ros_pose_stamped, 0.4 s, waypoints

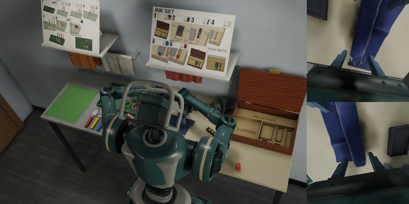R 462 47 51, 0 0 -100, 100 0 0, 62. L 463 178 51, 0 -1 -100, -100 0 0, 65. Base. Camera -568 -419 1512, 56 36 -75, 39 -91 -15
right_pose: {position: {x: 0.4616, y: 0.0474, z: 0.0505}, orientation: {x: -0.708, y: -0.706, z: -0.001, w: 0.001}}
right_gripper: {position: 0.0623}
left_pose: {position: {x: 0.4629, y: 0.1777, z: 0.0509}, orientation: {x: 0.706, y: -0.708, z: 0.003, w: 0.004}}
left_gripper: {position: 0.0653}
base: {forward: 0.0000, left: 0.0000, turn_left: 0.000}

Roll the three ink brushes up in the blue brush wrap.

right_pose: {position: {x: 0.4624, y: 0.0309, z: 0.0559}, orientation: {x: -0.708, y: -0.706, z: -0.001, w: 0.002}}
left_pose: {position: {x: 0.4647, y: 0.2384, z: 0.0505}, orientation: {x: 0.701, y: -0.702, z: 0.087, w: 0.090}}
base: {forward: 0.0001, left: 0.0000, turn_left: 0.000}
